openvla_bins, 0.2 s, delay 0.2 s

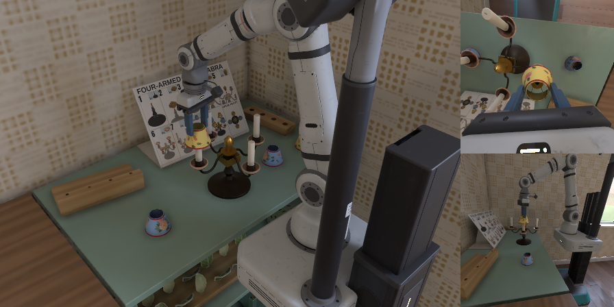R -98 -78 1276, 0 83 56, -61 45 -65, 53. Base. Camera 928, -1 -83 -56

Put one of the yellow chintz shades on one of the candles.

128 128 128 128 128 128 156 128 128 128
